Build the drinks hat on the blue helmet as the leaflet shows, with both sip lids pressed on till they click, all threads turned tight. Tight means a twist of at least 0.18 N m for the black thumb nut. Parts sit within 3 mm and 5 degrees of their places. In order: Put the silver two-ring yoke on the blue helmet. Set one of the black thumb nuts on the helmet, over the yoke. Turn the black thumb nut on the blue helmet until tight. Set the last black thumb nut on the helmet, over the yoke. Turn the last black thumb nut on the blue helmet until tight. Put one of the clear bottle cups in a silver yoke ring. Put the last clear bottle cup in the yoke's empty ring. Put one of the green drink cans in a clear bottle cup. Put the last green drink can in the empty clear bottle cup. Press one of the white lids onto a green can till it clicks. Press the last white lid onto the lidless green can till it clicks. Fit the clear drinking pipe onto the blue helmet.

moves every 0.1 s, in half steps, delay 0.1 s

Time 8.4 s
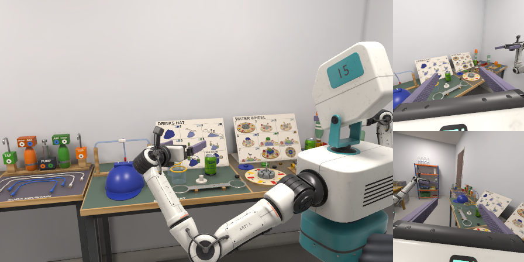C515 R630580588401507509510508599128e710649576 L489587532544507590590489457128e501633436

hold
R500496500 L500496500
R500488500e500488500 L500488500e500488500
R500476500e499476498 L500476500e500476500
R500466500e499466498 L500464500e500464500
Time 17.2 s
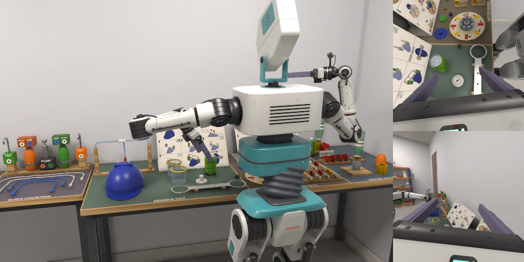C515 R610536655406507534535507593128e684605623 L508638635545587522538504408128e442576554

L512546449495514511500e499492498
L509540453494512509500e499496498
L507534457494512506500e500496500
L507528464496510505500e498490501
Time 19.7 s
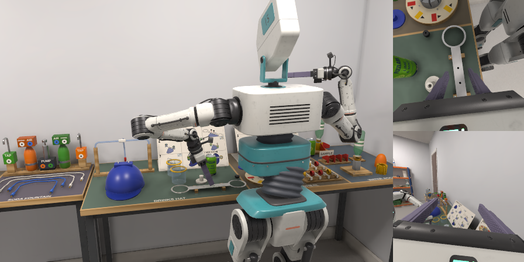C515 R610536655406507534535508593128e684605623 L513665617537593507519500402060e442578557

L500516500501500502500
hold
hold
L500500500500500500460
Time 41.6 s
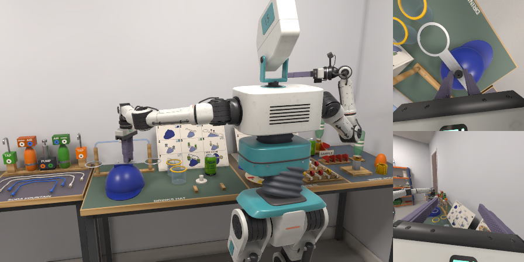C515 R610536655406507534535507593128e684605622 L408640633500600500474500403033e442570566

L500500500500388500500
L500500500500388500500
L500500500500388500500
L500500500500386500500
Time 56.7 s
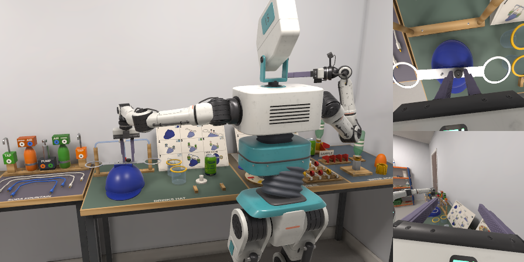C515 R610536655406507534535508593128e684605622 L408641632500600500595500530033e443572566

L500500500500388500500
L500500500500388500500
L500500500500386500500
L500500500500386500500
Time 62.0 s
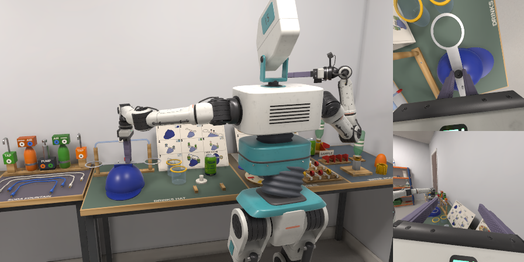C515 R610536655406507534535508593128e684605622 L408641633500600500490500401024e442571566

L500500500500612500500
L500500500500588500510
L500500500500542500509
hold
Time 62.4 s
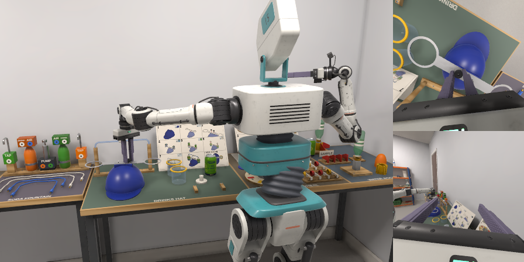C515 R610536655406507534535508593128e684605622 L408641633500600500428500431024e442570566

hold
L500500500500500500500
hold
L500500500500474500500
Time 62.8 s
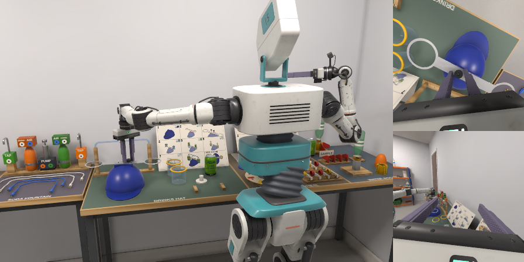C515 R610536655406507534535507593128e684605622 L408641633500600500427500432033e442570566

L500500500500428500500
L500500500500398500500
L500500500500390500500
L500500500500388500500
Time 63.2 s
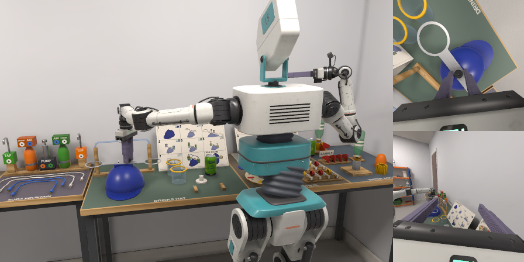C515 R610536655406507534535507593128e684605622 L408641633500600500474500403033e442571566

L500500500500386500500
L500500500500386500500
L500502500500388500500
L500500500500388500500
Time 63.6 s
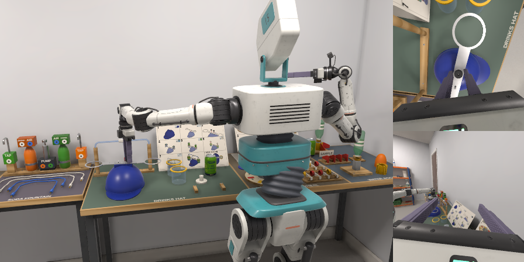C515 R610536655406507534535508593128e684605622 L408641633500600499556500417033e443571566

L500500500500388500500
L500500500500388500500
L500500500500386500500e499492498
L500500500501386502500
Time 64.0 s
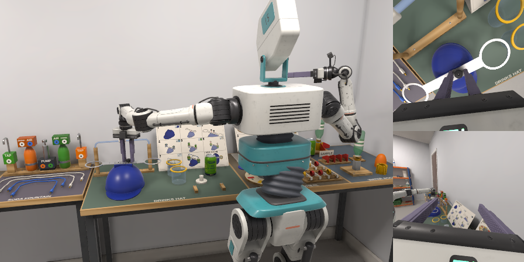C515 R610536655406507534535507593128e684605622 L408641633500600499599500488033e443572567

L500498500501388502500
L500500500500388500500
L500500500500386500500
L500500500500388500500
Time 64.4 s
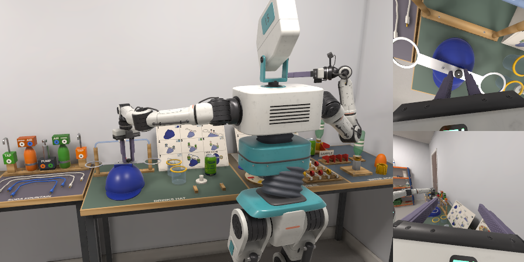C515 R610536655406507534535507593128e684605622 L408641633500600500574500567033e443571566

L500500500500388500500
L500500500500386500500
L500500500500388500500
L500500500500388500500
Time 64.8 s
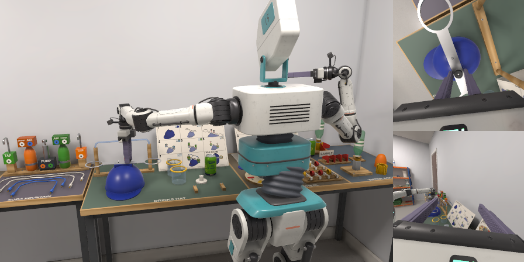C515 R610536655406507534535507593128e684605622 L408641633500600500498500600033e443572566

L500500500500386500500
L500500500500388500500
L500500500500388500500
L502500499500386500500
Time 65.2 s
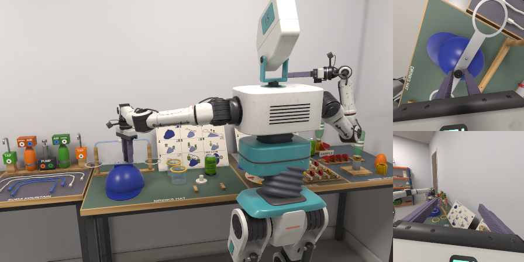C515 R610536655406507534535508593128e684605622 L408641633500600501424500565033e443572566

L500500500500386500500
L500500500500414500500
L500502500499458498500
hold
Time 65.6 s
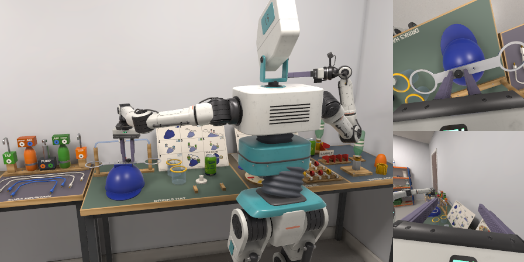C515 R610536655406507534535508593128e684605622 L408641633500600500400500500033e443573565

L500500500500500500500
hold
hold
L500500500500500500466
hold
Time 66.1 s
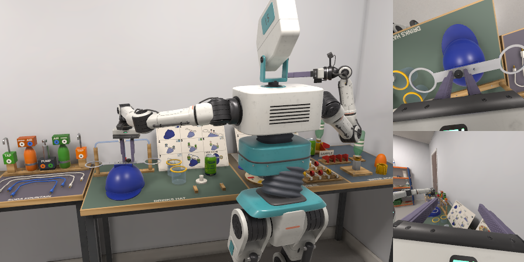C515 R610536655406507534535508593128e684605622 L408641633500600500400500498033e443573566

hold
hold
hold
hold
L500500500500526500500
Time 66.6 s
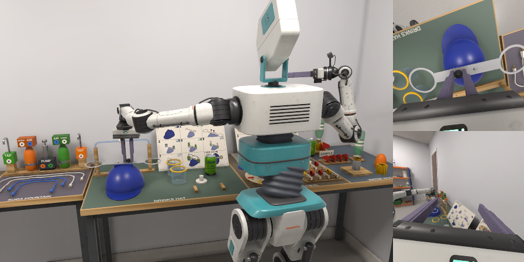C515 R610536655406507534535508593128e684605622 L408641633500600500400500498025e443573566

L500500500500568500500
L500500500500598500500
L500500500500608500500
L500500500500608500500
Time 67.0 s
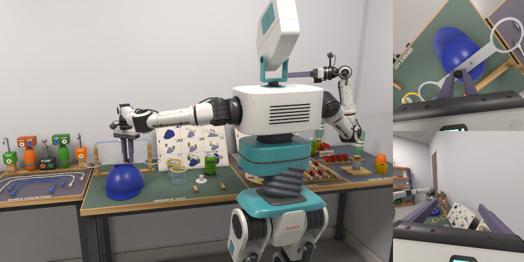C515 R610536655406507534535508593128e684605622 L408641633500600500413500550025e443573566

L500500500500608500500
L500500500500608500500
L500500500500608500500
L500500500500608500500
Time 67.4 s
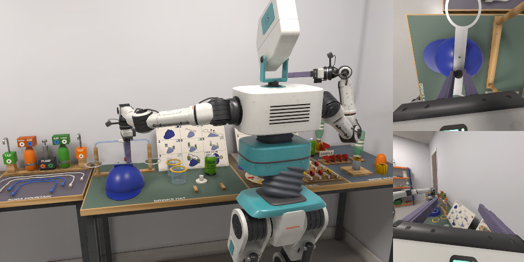C515 R610536655406507534535508593128e684605622 L408641633500600500477500597025e443573566

L500500500500608500500
L500502500500608500500
L500504500500610500500
L500506500500610500500
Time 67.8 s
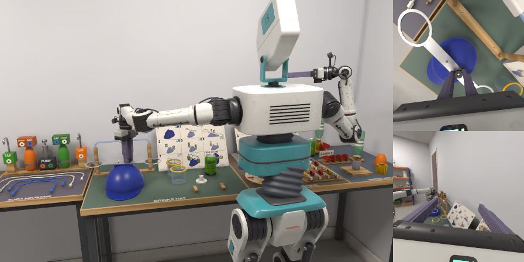C515 R610536655406507534535508593128e684605622 L408641633500600500555500583025e443572566

L500510500500608500500
L500514500500608500500
L500518500500608500500
L500520500500610500500
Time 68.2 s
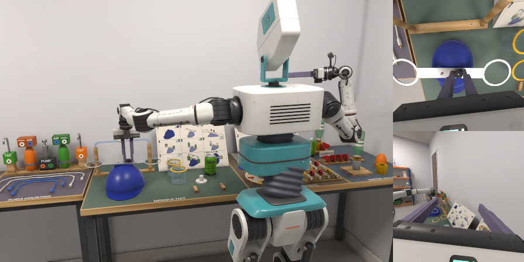C515 R611536654406507534535507593128e684605622 L408641633500600500599500516025e443572566

L499522498500610500500e499500498
L501520497497610499500e500496500
L499520498498610501500
L499520498498612501500
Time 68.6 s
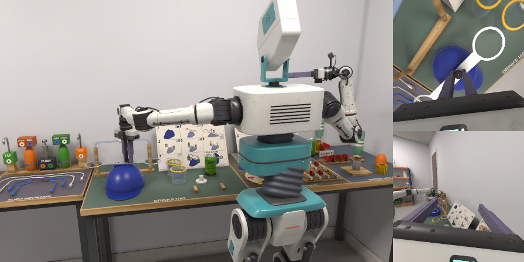C515 R611536654406507535535507593128e684605622 L408642633500600500580500440023e443571566

L499520498498614501500
L498520497500608500500
L496520498500596500500
L493520497498576501500
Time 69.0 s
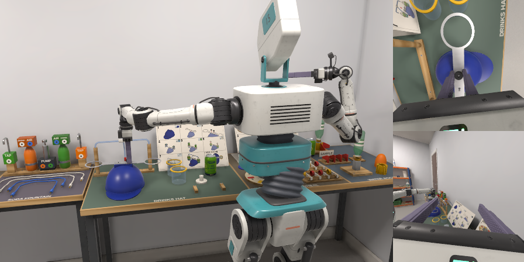C515 R611536654406507534535507593128e684605622 L409642633500600500514500401025e443571566

L493520500500552500500
L494520499500532500500
hold
hold
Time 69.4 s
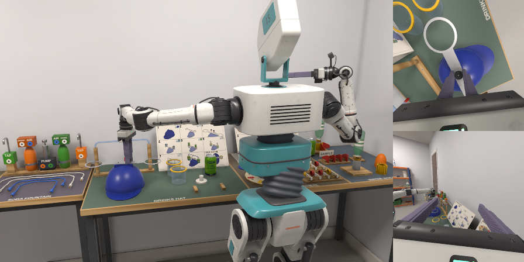C515 R611536654406507534535507593128e684605622 L409642633500600500482500402024e443571566

hold
L496510501500504500510
L496502501500504500509
L496500501
hold
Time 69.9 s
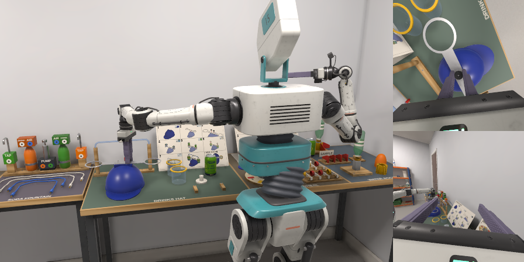C515 R610536655406507534535507593128e684605622 L409642632500600500481500402024e442571566

L498498501
hold
hold
hold
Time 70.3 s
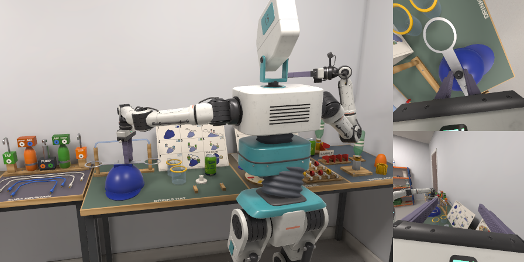C515 R610536655406507535535507593128e684605623 L408641633500600500480500402033e442571566

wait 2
L500474500
L503448501
L517444508500502500500
L540456517500504500500
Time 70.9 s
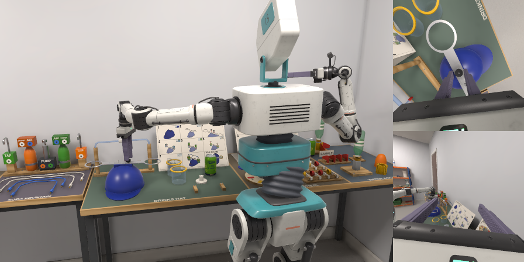C515 R610536655406507534535507593128e684605622 L408636633500600500480500402033e442569565

L572472529500508500500
L598484538500512500500
L611492544500514500500
L614498544499514498500
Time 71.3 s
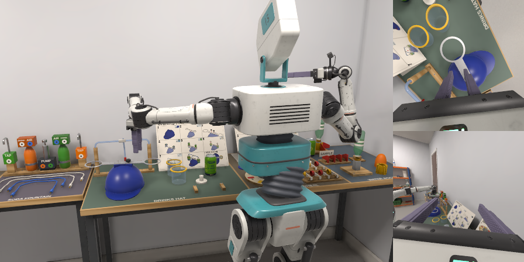C515 R610536655406507534535507593128e684605622 L423628638499600500474500403033e442568566

L614502544499512498500
L614504544499512498500
L613506542499514498500
L614506544500514500500e520504552
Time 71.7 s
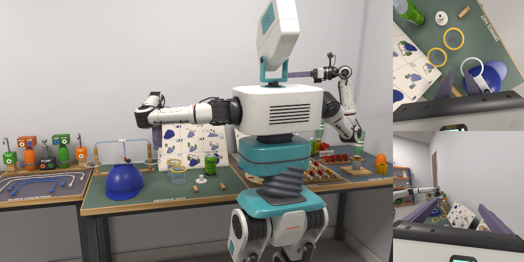C515 R610536655406507534535508593128e684605622 L448628648499600500465500406033e444570574

L614506544502512499500
L614506544501512497500
L612508545499514498500
L612510545500514500500
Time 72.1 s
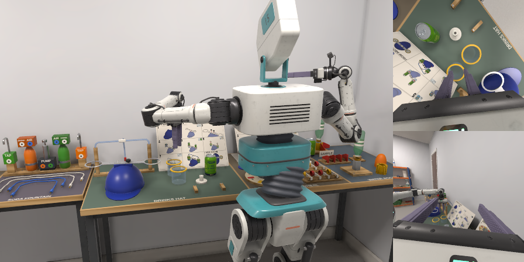C515 R610536655406507535535507593128e684605622 L473630658500600500456500410033e450572587

L614510544502512499500
L611510544502512499500
L608510543500512500500
L604510541500512500500
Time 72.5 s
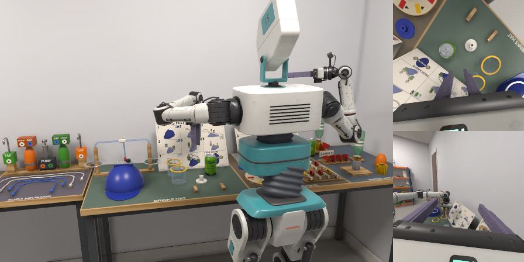C515 R610536655406507535535507593128e684605622 L498632667499600500447500415033e462574602

L584506533502510499500
L559504523502508499500
L529502512
L509502503
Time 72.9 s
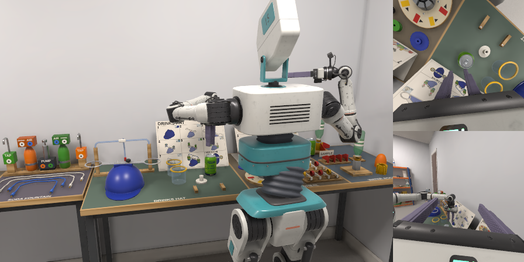C515 R610536655406507535535507593128e684605622 L516634674499600500441499419033e474574613

L500500500
hold
hold
B500500494
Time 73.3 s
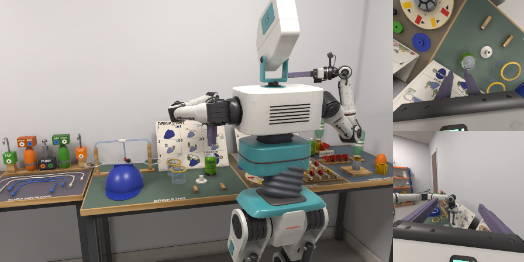C515 R610536655406507534535507593128e684605622 L518634675500600500440500420033e475574614

B500500483
B499500470
L503500501 B499500459
R503500498 L503500501 B499500449
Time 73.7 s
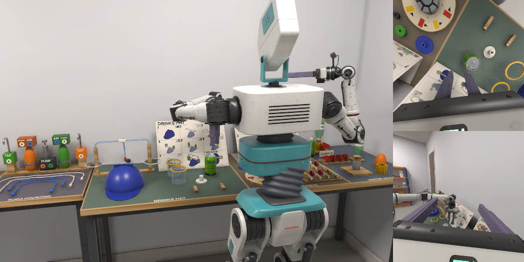C515 R615536653408507539539508592128e687605617 L523634678500600500437500423033e478574619

B499500440
L501500502 B499500433
B499500428
B498500425
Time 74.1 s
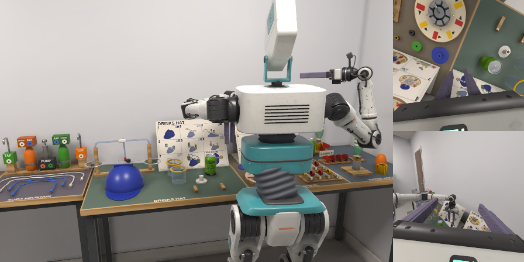C515 R633536644417507555555508583128e697605597 L547634685500600500424500435033e492574635

L502500499 B498500424
B498500425
B499500428
R500500500 B499500434
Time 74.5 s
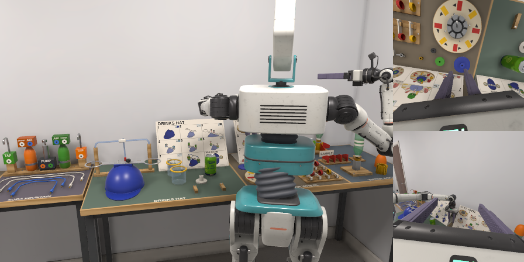C515 R652536629431507572573508568128e703605568 L578634688500600500411500454033e513574652

L498500501 B499500441
B499500449
B499500459
R499500503 L498500501 B499500471
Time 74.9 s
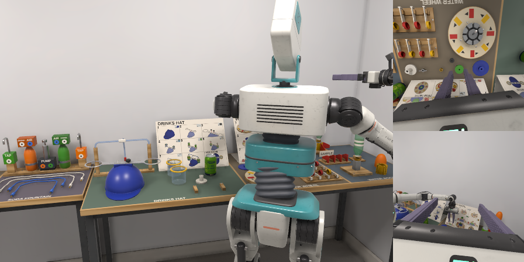C515 R665536614446507584584508554128e704605544 L603634686499600500404499472033e533574663

B500500483
R497500502 L496500501
L498500501
hold
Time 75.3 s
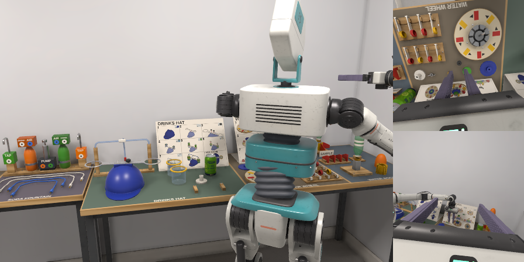C515 R668536608451507587587508548128e703605536 L611634684499600500403500477033e539574665

hold
hold
hold
L498528501500500500509
L496558501
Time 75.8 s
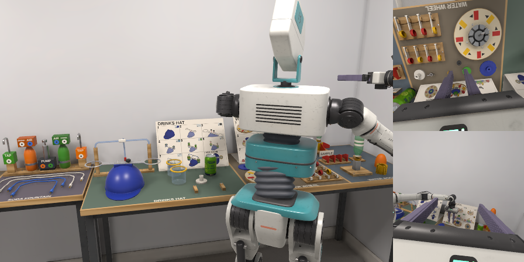C515 R668536609451507587587507549128e703605537 L611634684500600500403500477033e539574665

L496586501
L498598501
L500586500
L502562499
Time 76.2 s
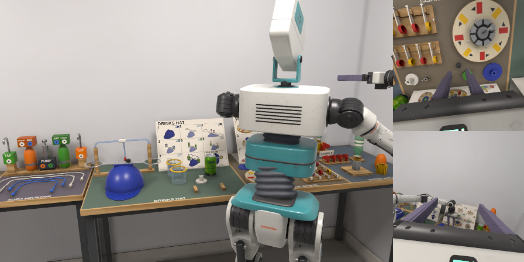C515 R668536609451507587587508549128e703605537 L610651685499600500403499477042e538582664

L502532499
L500510500
hold
hold
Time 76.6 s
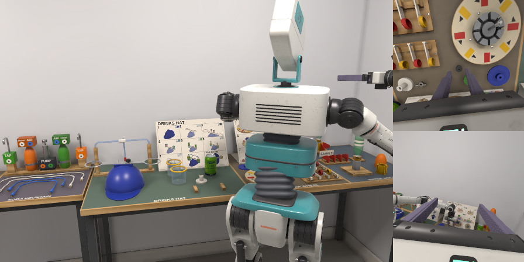C515 R668536609451507587587507549128e703605537 L610659684500600500403500477042e539585662

L500500500
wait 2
L500520500
L499540498
L497550499
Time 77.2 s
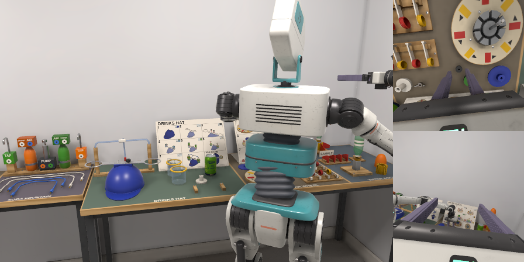C515 R668536609451507587587507549128e703605537 L610662684499600500403499477042e539586662

L500550500
L500542500
L500528500
L500514500
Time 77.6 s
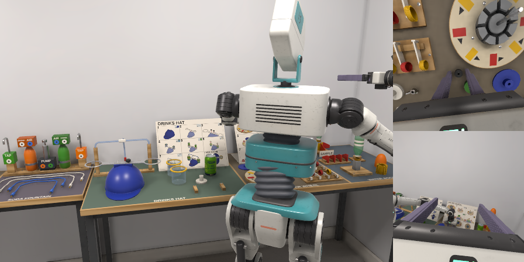C515 R668536609451507587587508549128e703605537 L610672684500600500403500477042e540590660

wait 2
L500500500500500500460
L501500502500500500460
L500500500500500500460
L500498500
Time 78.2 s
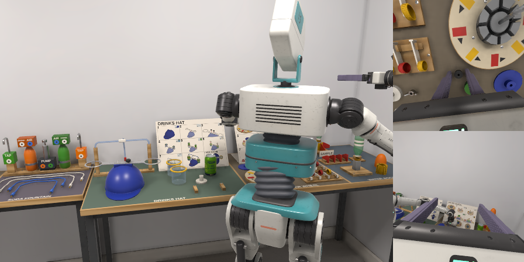C515 R668536609451507587587507549128e703605537 L610673684500600500403500477042e541591660

L500498500500500500475
hold
L500500500
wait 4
L498474501500498500500
L495448503500490500500
